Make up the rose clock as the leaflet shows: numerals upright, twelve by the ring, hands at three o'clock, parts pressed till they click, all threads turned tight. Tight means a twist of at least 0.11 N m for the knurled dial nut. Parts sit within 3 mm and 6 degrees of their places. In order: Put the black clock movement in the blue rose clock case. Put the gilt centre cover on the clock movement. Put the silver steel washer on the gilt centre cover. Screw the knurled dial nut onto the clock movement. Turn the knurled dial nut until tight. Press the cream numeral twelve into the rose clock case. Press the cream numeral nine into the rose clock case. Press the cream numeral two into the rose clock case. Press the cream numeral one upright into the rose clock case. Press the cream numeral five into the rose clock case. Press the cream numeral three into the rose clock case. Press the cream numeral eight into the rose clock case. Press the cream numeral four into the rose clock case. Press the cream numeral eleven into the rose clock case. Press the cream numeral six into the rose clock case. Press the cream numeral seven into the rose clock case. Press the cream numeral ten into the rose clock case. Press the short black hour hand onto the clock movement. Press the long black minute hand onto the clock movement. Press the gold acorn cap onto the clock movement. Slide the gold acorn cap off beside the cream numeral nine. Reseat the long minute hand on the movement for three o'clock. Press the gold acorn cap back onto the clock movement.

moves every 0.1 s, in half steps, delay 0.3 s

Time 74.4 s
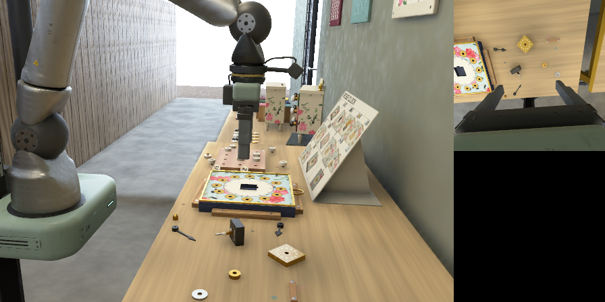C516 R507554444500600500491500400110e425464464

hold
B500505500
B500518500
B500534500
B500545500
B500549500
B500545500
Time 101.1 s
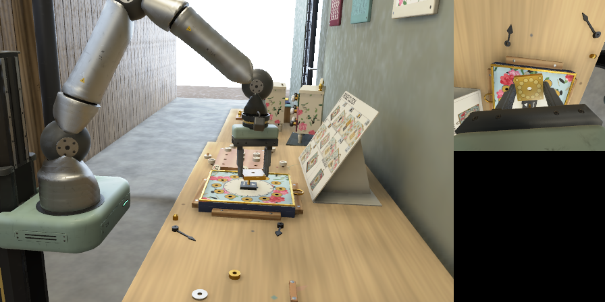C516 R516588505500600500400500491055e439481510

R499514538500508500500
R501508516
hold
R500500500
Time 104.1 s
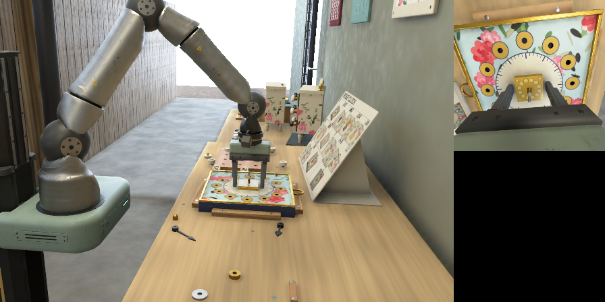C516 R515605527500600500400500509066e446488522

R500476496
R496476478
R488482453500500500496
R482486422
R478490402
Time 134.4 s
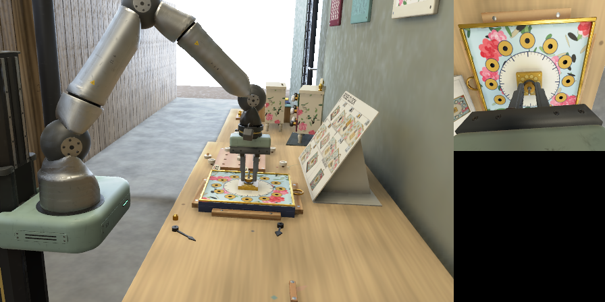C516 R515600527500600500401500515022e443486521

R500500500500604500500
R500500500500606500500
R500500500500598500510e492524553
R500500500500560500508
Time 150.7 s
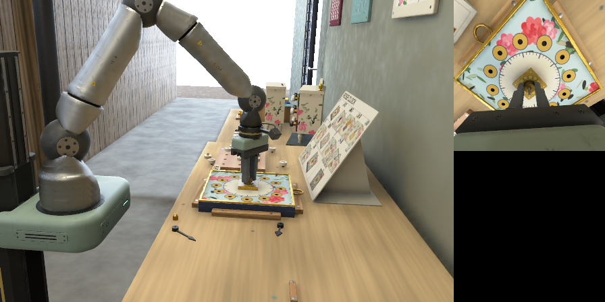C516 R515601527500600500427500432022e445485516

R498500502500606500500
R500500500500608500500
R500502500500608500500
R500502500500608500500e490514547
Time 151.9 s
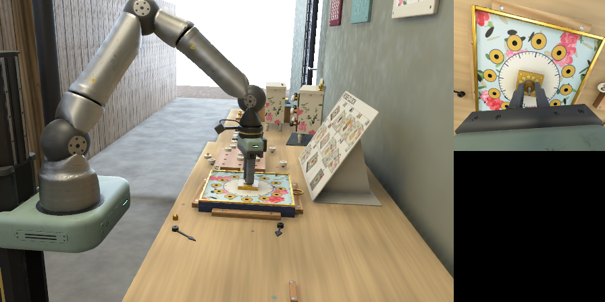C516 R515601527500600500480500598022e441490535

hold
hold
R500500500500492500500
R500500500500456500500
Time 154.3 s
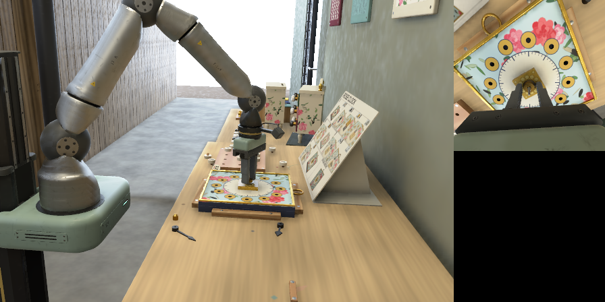C516 R515601527500600500449500414025e446485514

hold
R500500500500500500495
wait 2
R500502500500530500500
R500502500500556500500
R500500500500542500500
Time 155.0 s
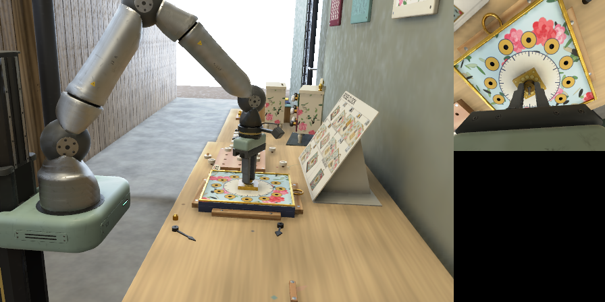C516 R515601527500600500449500414022e446485514

hold
hold
R500500500500502500510
R500500500500502500508
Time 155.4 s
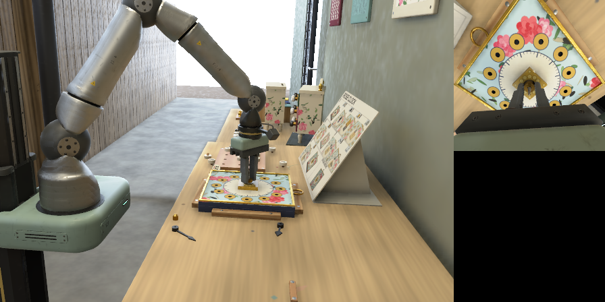C516 R515601527500600500428500431022e445485516

hold
hold
R500498500
R500488500
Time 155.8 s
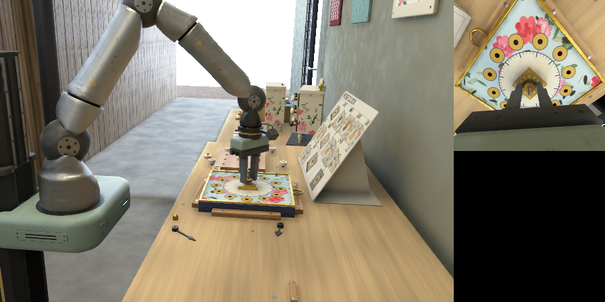C516 R515601527500600500427500431030e445485516

R498472502500496500500
R493452517498482502500
R485438537498464502500
R473446556498444504500
R466460571496428506503
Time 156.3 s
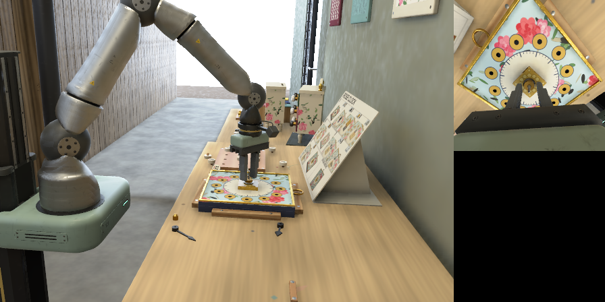C516 R515598527500600500428500431030e444484516

R465476579496422506500
R463488579498422506500
R463498579497422508500
R465504579497422508500
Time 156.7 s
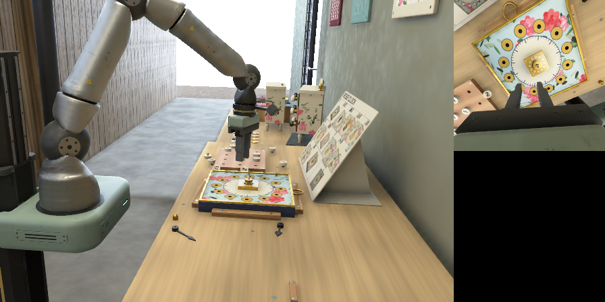C516 R509587539498600497461497408033e437481515

R465512579499422508500
R463520579499422510503e511516535
R463534577499422510500
R465548577499426510500
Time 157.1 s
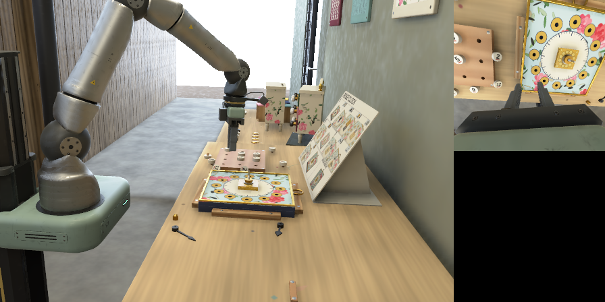C516 R501585556496600493520494402033e437482519

R473562562501440510500
R480568546501456508500
R488556525502474504500
R495538510500490500500
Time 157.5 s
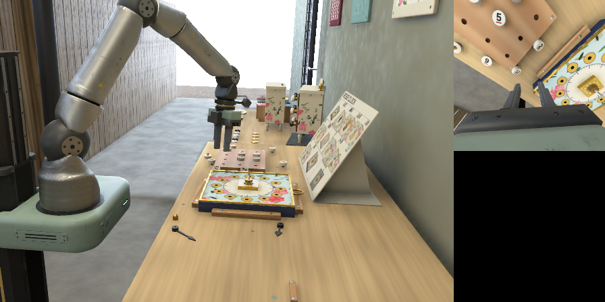C516 R494592573494599489571497430036e441487527

R498518502
hold
hold
hold
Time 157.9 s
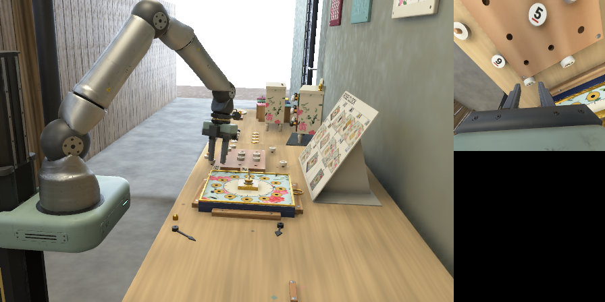C516 R491604580493599488585500448036e446493533

hold
R500494498508494499500
R500490496520484498500
R501490494537472495500
R501494494549460490497
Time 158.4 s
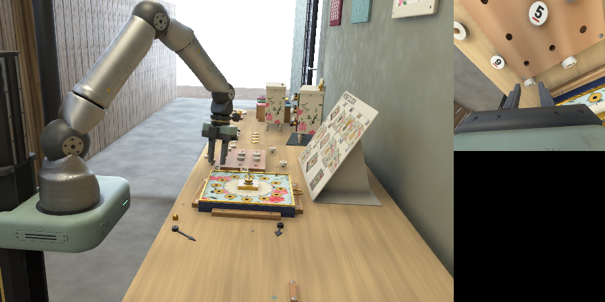C516 R491605580493599488585500448036e446493534

R501496492551458484500
R499500494550460482500
R499502494540468483500e520496423
R501504494527478488500
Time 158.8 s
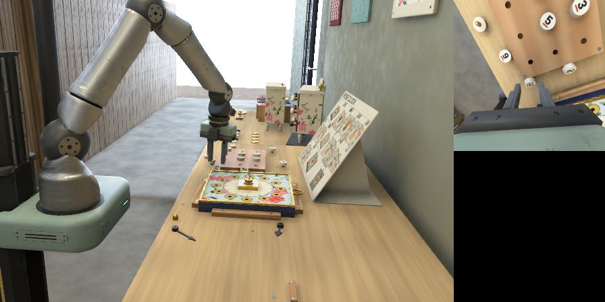C516 R491604579497599512594507467033e445487521

R500504500515488493500
R502502500506496499500
hold
hold
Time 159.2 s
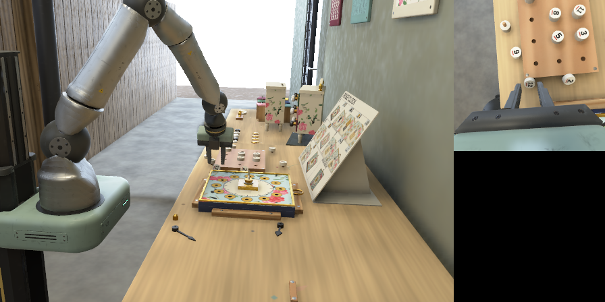C516 R490604578503592540600501492033e449485505

hold
R500504500506502499504
R500508502512502499500
R500516504518502500500
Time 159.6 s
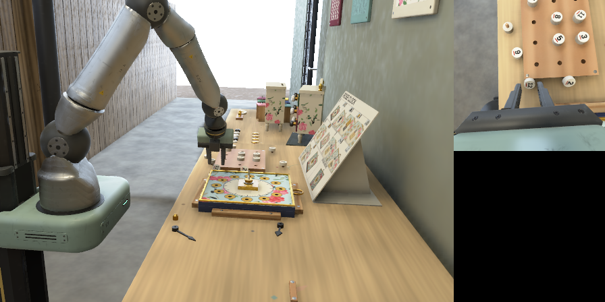C516 R490604578503590543600500494033e450486503

R499524508520504500500
R501524506512504499500
R501518506
R500510504
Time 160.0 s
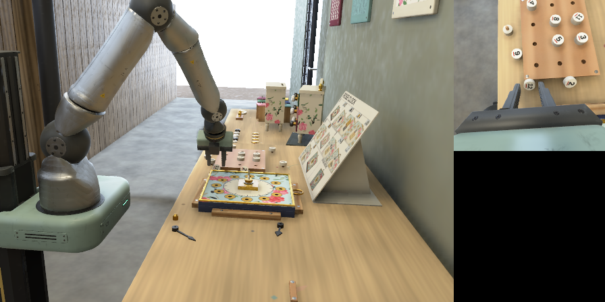C516 R490606578504587550600500492037e455489497

R500504500
hold
R500500500500500500463
R500500500
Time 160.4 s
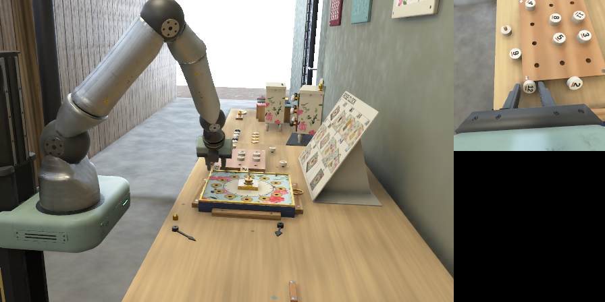C516 R491610579505584554600500491037e461493494

hold
hold
hold
hold
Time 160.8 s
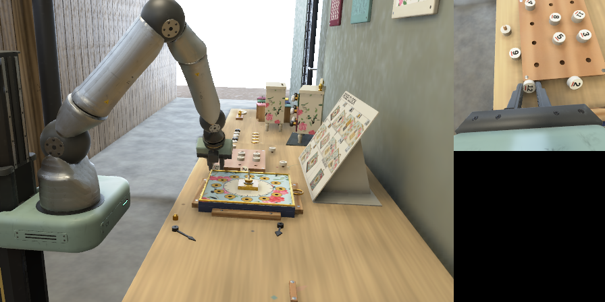C516 R491610579505584554600500491026e461493494

R502486500
R506472495498498500500
R524462472490498499500
R544458450482496498500
R560462431474494498500
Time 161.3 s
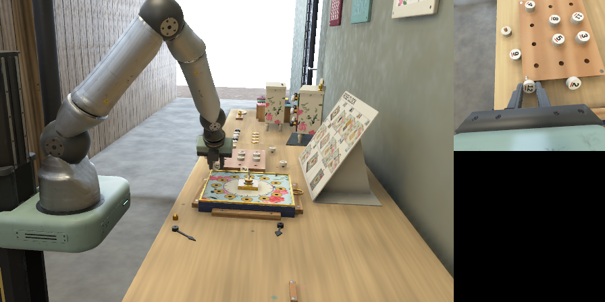C516 R491608579505584554600500491026e460493494

R569472419468494499500
R573480416466494499500
R576486412466494499500
R576492412466492499500
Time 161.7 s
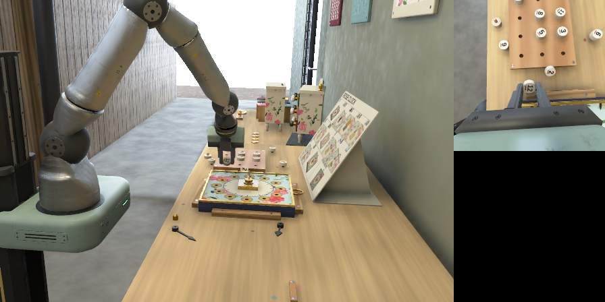C516 R501600567504591541600498495026e451486496

R576496412466492499500
R576500412466492501500
R575504414466492501500
R569510421470494501500
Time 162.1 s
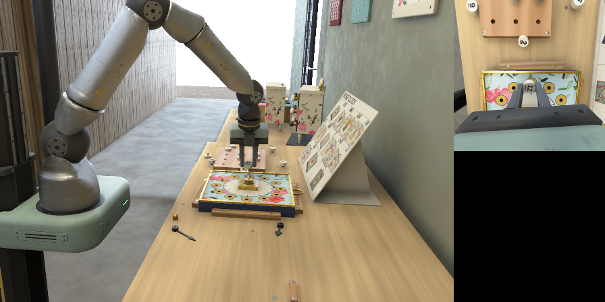C516 R517597548503598517600497501026e452487500

R560512431474494500500
R542514451480496500500
R524516474488498501500
R509510489494498499500
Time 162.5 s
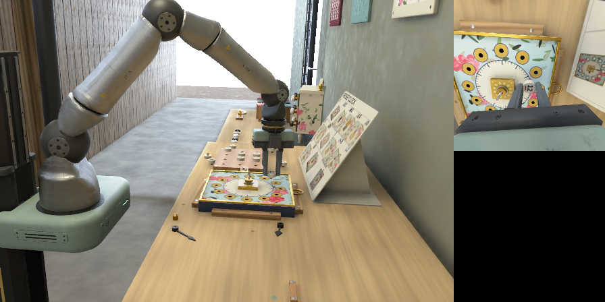C516 R533598530501600494600499506026e460493502

hold
hold
R500500502
hold
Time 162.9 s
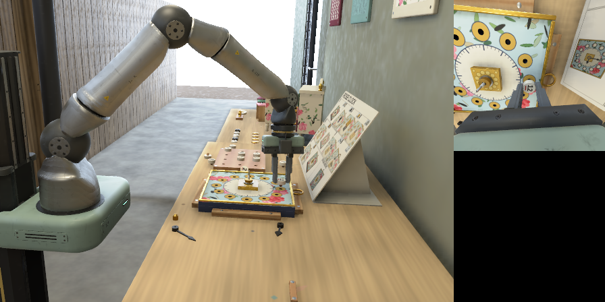C516 R538600524501599486600500508026e464497503

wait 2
R500508500502498500500
R502516502502496500500
R502518502
R500516500
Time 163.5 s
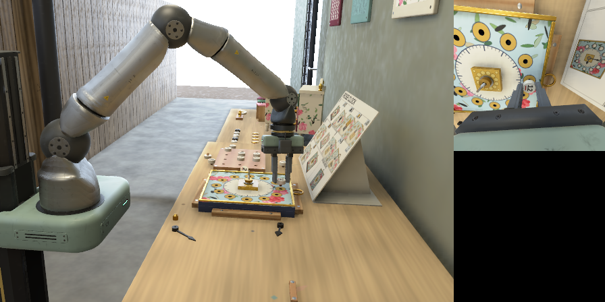C516 R538600524501599486600500509026e464497503

R498510500
R500506500
hold
R500500500
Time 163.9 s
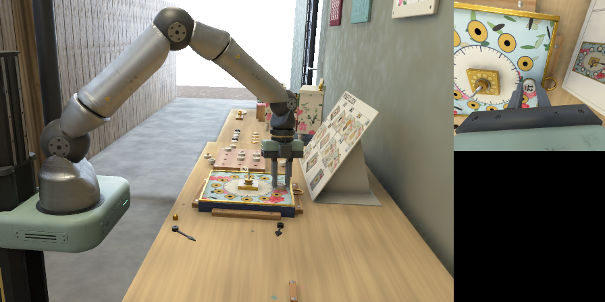C516 R538604525501599487599500510026e466498503

hold
R500504500
R500508500
R500512500
R500516500
hold
R500512500
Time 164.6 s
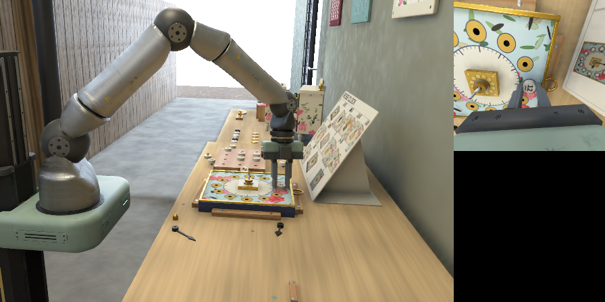C516 R538604525502599487599500510026e466498503

R500506500
R500500500
R500498500
R500496500
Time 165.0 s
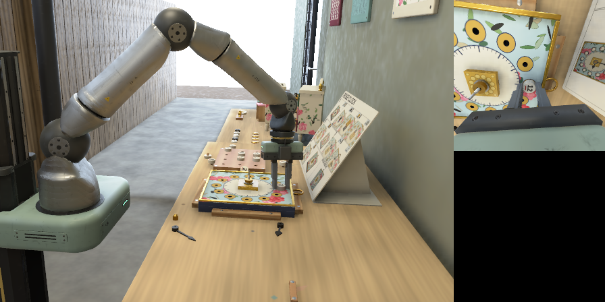C516 R538604524502599486599500510025e466499504

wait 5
R500494500500500500510
R500494500500500500508
hold
R500502500
R498496502
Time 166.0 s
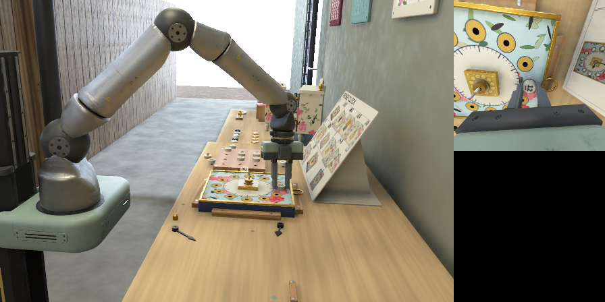C516 R538604524502599487599500510030e466498503

R496486506500502500500
R486480521502514500500
R468480545502530502500
R452484570504548502500
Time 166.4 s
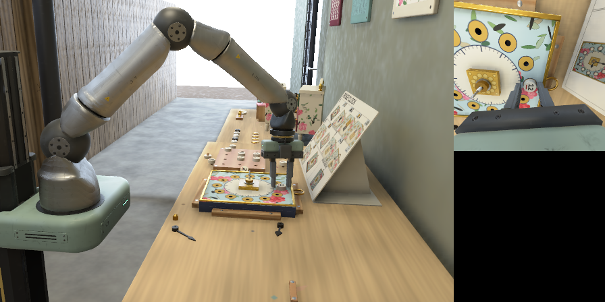C516 R538603525502599487599500510033e465498503

R440490589504562502500e474488550
R434494597504570504500
R431496603503572506500
R431498601501570506500
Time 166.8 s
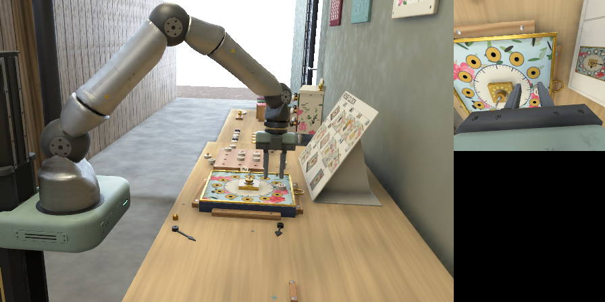C516 R531599534498599489599501488033e462495508

R429500602499570508500
R429502602497572508503
R431504601495572510500
R431506603495570510500
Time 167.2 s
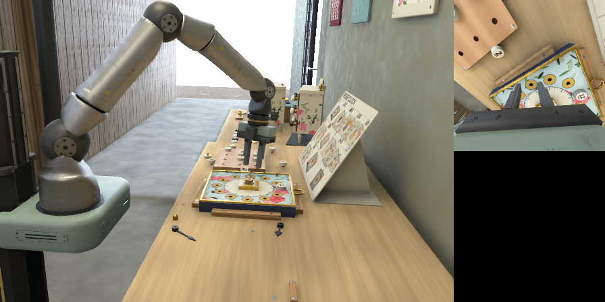C516 R517598556490599494579504439033e456494519

R433510601493570509500
R434512597493568511500
R438518591493562511500
R452520570493550509500
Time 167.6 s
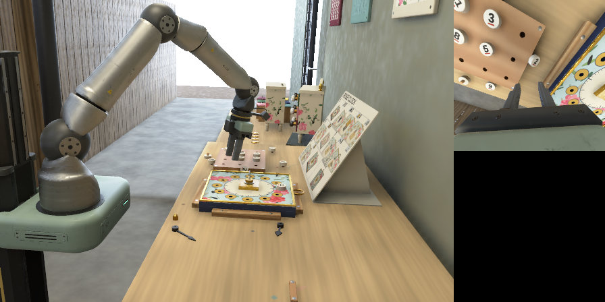C516 R501599579481598499536506407036e452495530

R470520544496530506500
R486516521498516504500
hold
R500502500
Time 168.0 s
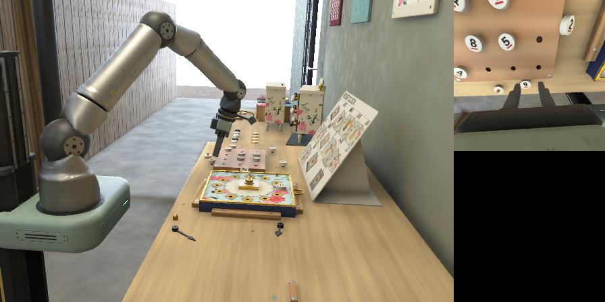C516 R488603598474596503491501400036e450499541

hold
hold
R500500500
hold
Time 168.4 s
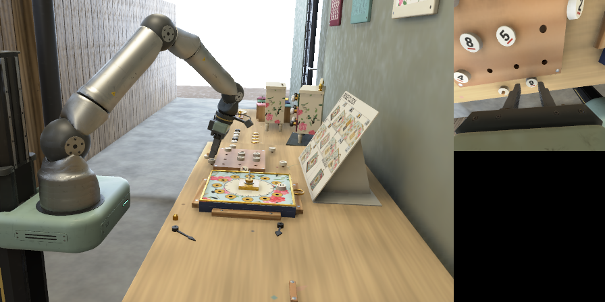C516 R486605600472596504484500401036e450501543

hold
R500502498499500490500
R498504496498500480500
R496506496497500470500
R499510494495500463500
R498514496494498471500
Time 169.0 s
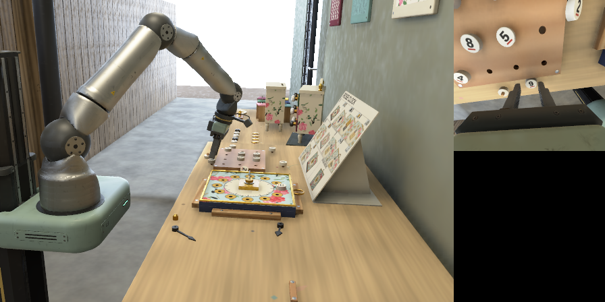C516 R486605600477597503484500401036e449500543

R498520498497500486500
R502516498499500494500
R500504500500500498464
hold
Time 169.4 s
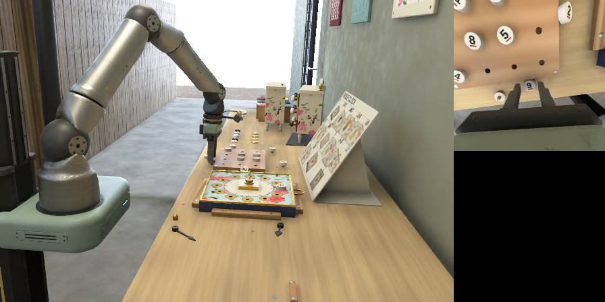C516 R486608599499600500485500401036e439495544

hold
hold
hold
hold
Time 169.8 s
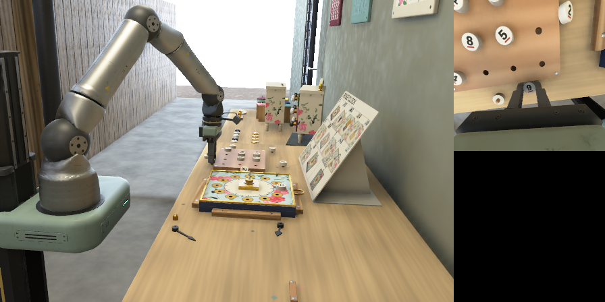C516 R486609599500600500484500401025e439495545

R500488498
R505474492
R518462471500502500500
R535456447500504500500
R547460424500506500500
R556470412500508500500
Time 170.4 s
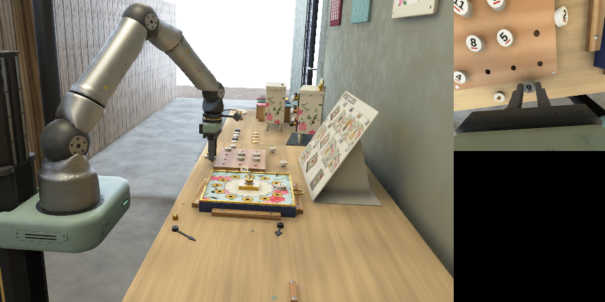C516 R487605598500600500484500401025e438494544

R560482407498508502500
R560488405498508500500
R560494405500508500500
R558498405500508500500
